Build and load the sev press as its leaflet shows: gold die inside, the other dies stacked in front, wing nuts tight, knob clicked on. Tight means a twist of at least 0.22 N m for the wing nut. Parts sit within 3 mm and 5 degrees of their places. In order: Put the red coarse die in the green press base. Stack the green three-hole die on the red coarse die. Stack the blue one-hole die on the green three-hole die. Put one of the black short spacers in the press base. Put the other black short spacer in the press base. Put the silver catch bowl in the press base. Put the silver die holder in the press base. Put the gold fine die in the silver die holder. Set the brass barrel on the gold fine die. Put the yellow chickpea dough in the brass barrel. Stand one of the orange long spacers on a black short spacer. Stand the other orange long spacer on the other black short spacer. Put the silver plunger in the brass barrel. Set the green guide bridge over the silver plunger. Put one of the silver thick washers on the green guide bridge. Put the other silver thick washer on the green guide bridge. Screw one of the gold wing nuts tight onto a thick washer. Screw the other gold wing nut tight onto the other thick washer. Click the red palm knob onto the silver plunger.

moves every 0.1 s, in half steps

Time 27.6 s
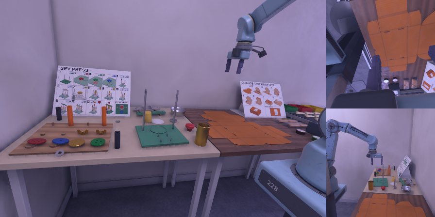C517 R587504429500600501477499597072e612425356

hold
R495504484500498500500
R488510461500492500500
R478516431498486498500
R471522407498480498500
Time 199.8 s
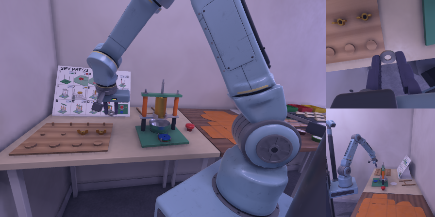C517 R454551387492595531597499526023e512451344

R597456547488498495500
R597456545486498495500
R599456547486498497500
R597458545484498497500
R595458545484498495500
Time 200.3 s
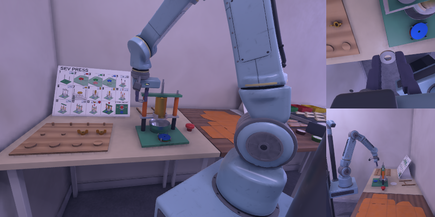C517 R481539400495598518596499528023e534442350

R597458549484498495500
R595458551486498495500
R593460555486498495500
R588462565486498497500
R580466576488498497500
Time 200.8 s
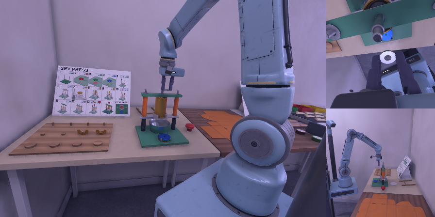C517 R506528415499600505596500530023e546439352

R565476582490498497500
R549488583492498498500
R532504570
R517512549
R507510524
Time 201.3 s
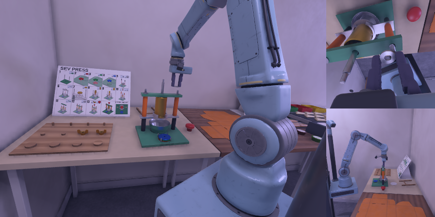C517 R516527433500600500595500531023e544442364

R503506512
hold
hold
hold
R510508491
R517516485
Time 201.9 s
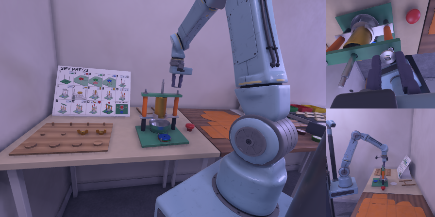C517 R517528433500600500595500531023e544443364

R513518489
R506518496
R502520500500500498500
R500520500
R500520500
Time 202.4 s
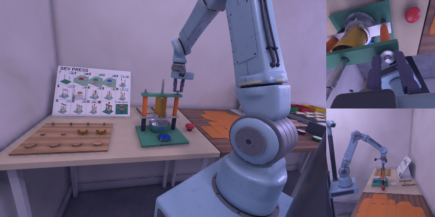C517 R519533432501600500595499531023e544443365

R500518500
R500512500
hold
hold
R500500500
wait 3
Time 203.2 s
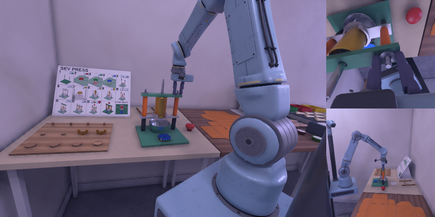C517 R519536432501600500595499531023e543443366

R500500500500500500510
R500500500500500500509
hold
hold
hold
hold
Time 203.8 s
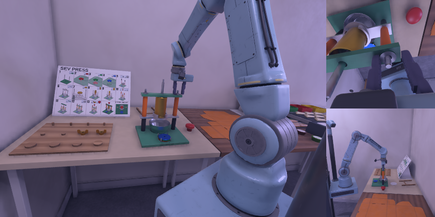C517 R519536432501600500595499531032e543443366

R498486500
R496470500
R494460500
R488460505
R467468514500496500500
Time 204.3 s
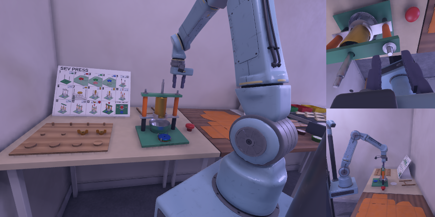C517 R516527432501600500595499531032e544442364

R439480523500492500496
R411502525500482500500
R391518520500470500500
R386534502500460500500
R387546486500452502500
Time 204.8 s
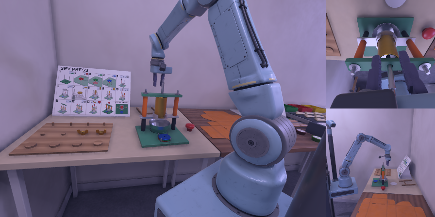C517 R490531436501600500584499554028e533449372

R390554472500444502500
R396556464500440502500
R399558456500436502500
R401558449500434502500
R405558445500434500500
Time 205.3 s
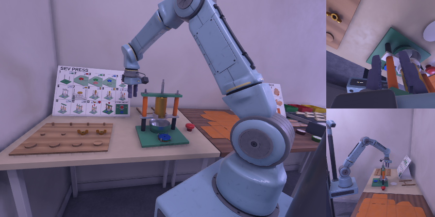C517 R462546425500600500540500592028e519458377

R407556441500434500500
R406556439500440502500
R408558437500448502500
R410558437500460502500
R410558439500466500500
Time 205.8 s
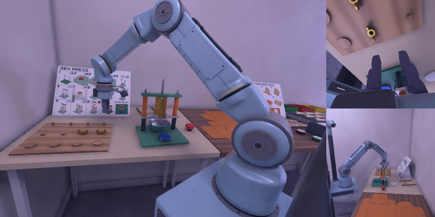C517 R437562408500600500492500600028e503469377

R413558441500474500500
R419554446500480502500
R436542458500486502500
R454530471500490500500
R477516485
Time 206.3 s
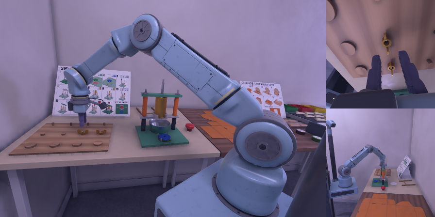C517 R420573396501600500476500597028e488483374

hold
hold
hold
hold
R500516502500502502497
R500532504502502502500
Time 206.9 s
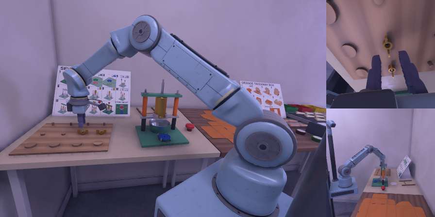C517 R419575396500600500477500597027e488485374

R500536504
R500532502
R500530502
R500528502
R500516502
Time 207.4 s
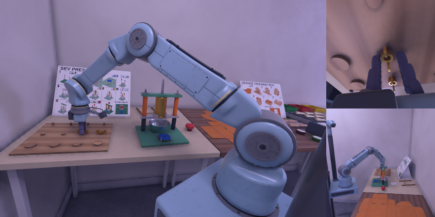C517 R419583397500600501477499597025e485489375

R500506502
R500500502
R500500502500500500486
hold
R500500500
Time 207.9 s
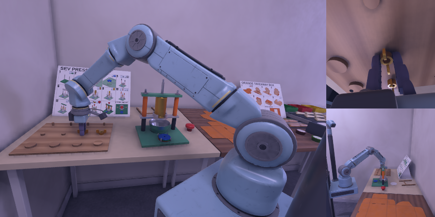C517 R419584398500600501477499597019e485490376

hold
hold
hold
R500500500500500500490
hold
hold
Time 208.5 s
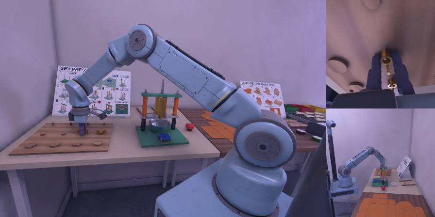C517 R419584398500600501477499597018e485490376

hold
hold
R502474500
R508444504
R529420510500496500500
R549412517498494500500
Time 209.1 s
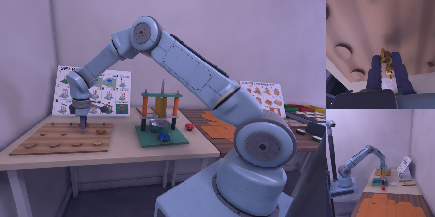C517 R422574398500600501476499597018e490483375

R569408524498494500500
R582416525500494498500
R588422529500494498500
R592424529
R594426531498496498500
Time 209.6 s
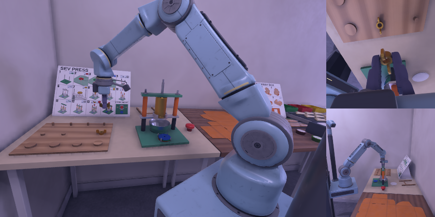C517 R444551406500600501472499596018e510463375

R592428529
R594426531
R592426529500498500500
R590432529
R586440527
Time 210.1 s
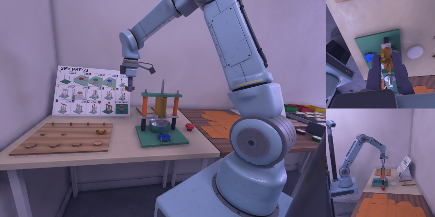C517 R469532414500600500470500595018e530449370

R569464520
R549486513
R529498508
R514500505
hold
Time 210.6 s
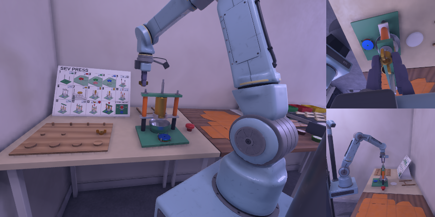C517 R481527417500600500469500595018e538445367

hold
hold
R510508503
R518516507500500502500
R514518505
